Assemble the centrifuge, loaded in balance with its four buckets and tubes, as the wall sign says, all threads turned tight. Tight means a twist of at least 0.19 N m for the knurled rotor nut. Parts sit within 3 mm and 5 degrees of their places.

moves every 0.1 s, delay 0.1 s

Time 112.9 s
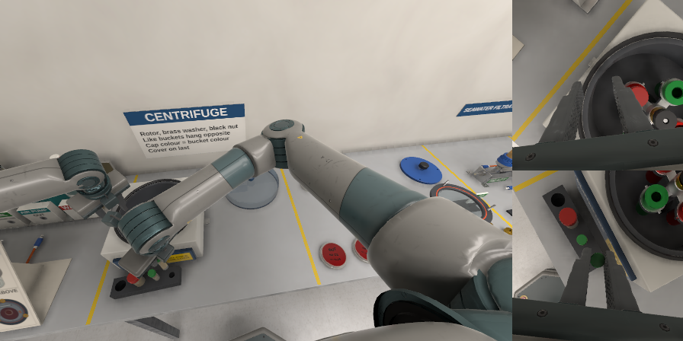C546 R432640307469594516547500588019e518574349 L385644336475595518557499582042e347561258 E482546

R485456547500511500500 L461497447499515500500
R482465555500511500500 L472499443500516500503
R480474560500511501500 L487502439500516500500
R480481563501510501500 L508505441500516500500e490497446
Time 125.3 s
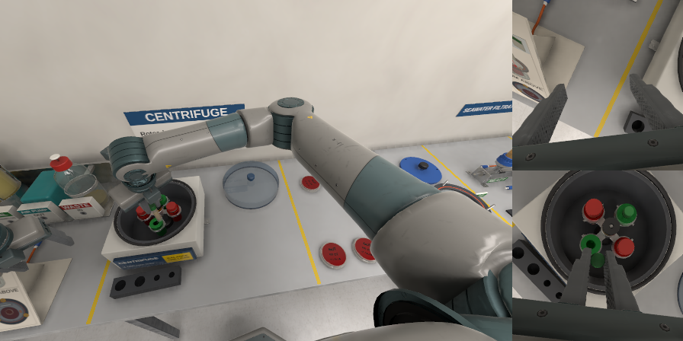C546 R420632338473594522564500577019e518567351 L363638304477594525574500567089e337555216 E482546

R488512502
hold
hold
hold
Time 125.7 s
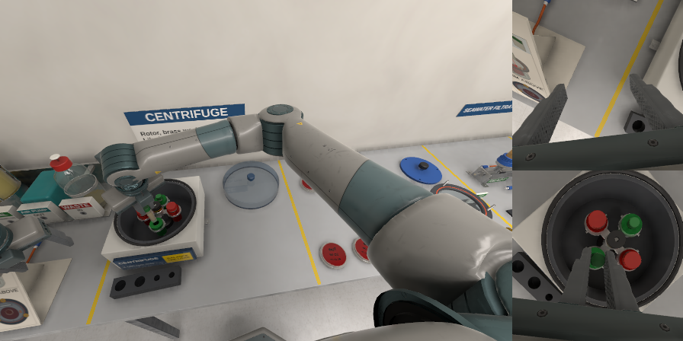C546 R416635339473593523564500576019e516569349 L363638304477594525574501567089e337554216 E482546

hold
R500504499
R500509499
R500512499
R501512500
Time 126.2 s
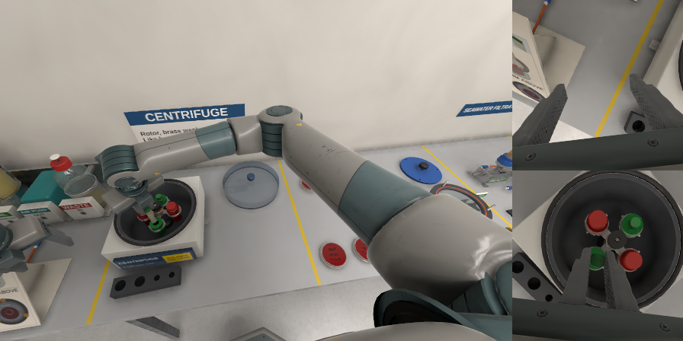C546 R416637339473593523564500576019e515571349 L363638304477594525574501567089e337555216 E482546

R501515500500500501500
R502518499
R502522499
R502524499
